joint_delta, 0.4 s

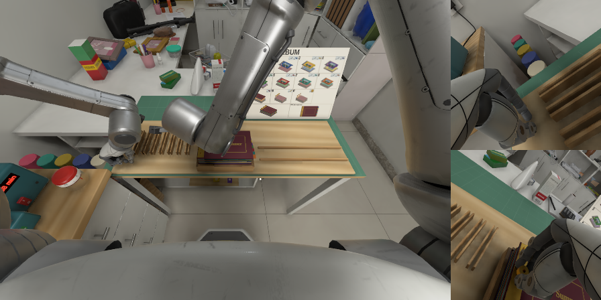R joints 129 17 -119 132 64 -61 154, 463 86 112, 0 0 -100, 99 -11 0, 8, tips 16 38 134, 26 62 136, 7 62 135, -11 47 60. L joints 97 70 -123 122 -108 83 -18, 431 386 24, 0 0 -100, 0 -100 0, 0, tips 17 -41 133, 18 -61 134, 7 -47 79, -11 -44 69. Torso joints 617. Base. Head 0 55. Camera 126 1 537, 57 0 -82, 0 -100 0

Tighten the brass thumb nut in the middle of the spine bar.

R485528481514408528443503t500499500i500502500m500502500r500499500 L494496499496498497501503t500505501i499496501m500500500r500500500 B500500500 E500500
